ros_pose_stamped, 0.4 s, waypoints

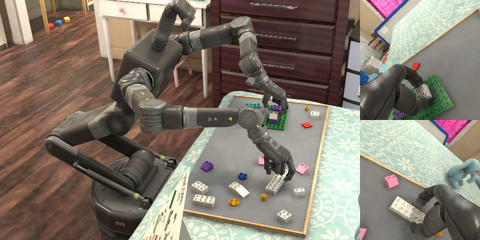R 727 -425 54, 1 0 -100, 98 -21 1, 47, tips 15 16 125, 24 78 126, 6 78 126, -10 40 66, -22 39 60. L 645 -33 60, 0 -2 -100, -100 -5 1, 25, tips 13 -26 124, 23 -66 125, 5 -66 125, -10 -43 56, -22 -42 51. Base. Camera 906 -1732 1000, -32 81 -49, 94 34 -5
right_pose: {position: {x: 0.7270, y: -0.4252, z: 0.0537}, orientation: {x: 0.779, y: 0.627, z: 0.003, w: 0.001}}
right_gripper: {position: 0.0473}
right_thumb: {thumb_x: 0.0152, thumb_y: 0.0158, thumb_z: 0.1245}
right_index: {index_x: 0.0239, index_y: 0.0780, index_z: 0.1257}
right_middle: {middle_x: 0.0061, middle_y: 0.0782, middle_z: 0.1256}
right_ring: {ring_x: -0.0101, ring_y: 0.0403, ring_z: 0.0660}
right_little: {little_x: -0.0215, little_y: 0.0387, little_z: 0.0599}
left_pose: {position: {x: 0.6447, y: -0.0333, z: 0.0600}, orientation: {x: 0.724, y: -0.689, z: 0.006, w: 0.010}}
left_gripper: {position: 0.0250}
left_thumb: {thumb_x: 0.0135, thumb_y: -0.0257, thumb_z: 0.1237}
left_index: {index_x: 0.0228, index_y: -0.0656, index_z: 0.1249}
left_middle: {middle_x: 0.0049, middle_y: -0.0657, middle_z: 0.1249}
left_ring: {ring_x: -0.0102, ring_y: -0.0429, ring_z: 0.0559}
left_little: {little_x: -0.0220, little_y: -0.0417, little_z: 0.0506}
base: {forward: 0.0000, left: 0.0000, turn_left: 0.000}

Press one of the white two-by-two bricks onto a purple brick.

right_pose: {position: {x: 0.7269, y: -0.4253, z: 0.0530}, orientation: {x: 0.778, y: 0.628, z: 0.001, w: -0.001}}
right_gripper: {position: 0.0471}
right_thumb: {thumb_x: 0.0153, thumb_y: 0.0160, thumb_z: 0.1245}
right_index: {index_x: 0.0239, index_y: 0.0783, index_z: 0.1256}
right_middle: {middle_x: 0.0069, middle_y: 0.0782, middle_z: 0.1255}
right_ring: {ring_x: -0.0101, ring_y: 0.0406, ring_z: 0.0650}
right_little: {little_x: -0.0210, little_y: 0.0391, little_z: 0.0596}
left_pose: {position: {x: 0.6456, y: -0.0353, z: 0.0575}, orientation: {x: 0.724, y: -0.690, z: 0.005, w: 0.010}}
left_gripper: {position: 0.0103}
left_thumb: {thumb_x: 0.0184, thumb_y: -0.0654, thumb_z: 0.1059}
left_index: {index_x: 0.0206, index_y: -0.0446, index_z: 0.1169}
left_middle: {middle_x: 0.0050, middle_y: -0.0454, middle_z: 0.1156}
left_ring: {ring_x: -0.0096, ring_y: -0.0416, ring_z: 0.0562}
left_little: {little_x: -0.0213, little_y: -0.0409, little_z: 0.0510}
base: {forward: 0.0003, left: 0.0004, turn_left: 0.001}
